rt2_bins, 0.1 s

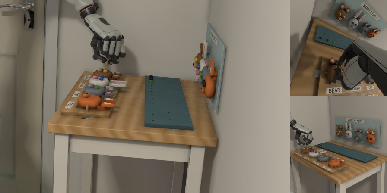R 601 104 53, 0 0 -100, 67 -75 0, 0, tips 24 49 154, 26 78 157, 9 62 98, -14 58 87, -30 57 78. Base. Camera -7 -1598 460, 40 87 -28, 92 -39 8

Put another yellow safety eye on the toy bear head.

0 128 128 124 126 129 128 255 128 128 128 128 128 128 128 128 128 128 128 128 128 128 128 128 128 128
